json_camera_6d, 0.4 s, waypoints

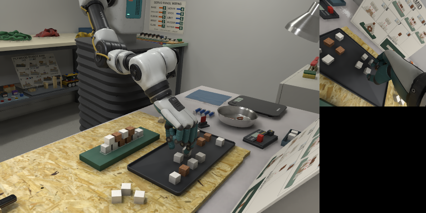R 52 106 703, -6 93 35, 85 23 -46, 15, tips 15 25 124, 15 68 126, 6 43 74, -10 40 66, -21 39 59. Base. Camera 399, 6 -94 -35
{"arm": {"position": [0.052, 0.106, 0.703], "rotation": [0.515, -0.273, 0.812, 0.855, 0.231, -0.465], "gripper": 0.015, "thumb": [0.015, 0.025, 0.124], "index": [0.015, 0.068, 0.126], "middle": [0.006, 0.043, 0.074], "ring": [-0.010, 0.040, 0.066], "little": [-0.021, 0.039, 0.059]}, "base": [0.000, 0.000, 0.000]}

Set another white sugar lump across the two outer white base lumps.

{"arm": {"position": [0.050, 0.127, 0.711], "rotation": [0.516, -0.272, 0.812, 0.854, 0.231, -0.466], "gripper": 0.015, "thumb": [0.015, 0.026, 0.124], "index": [0.015, 0.067, 0.126], "middle": [0.006, 0.043, 0.074], "ring": [-0.010, 0.041, 0.065], "little": [-0.021, 0.039, 0.059]}, "base": [0.000, 0.000, 0.000]}
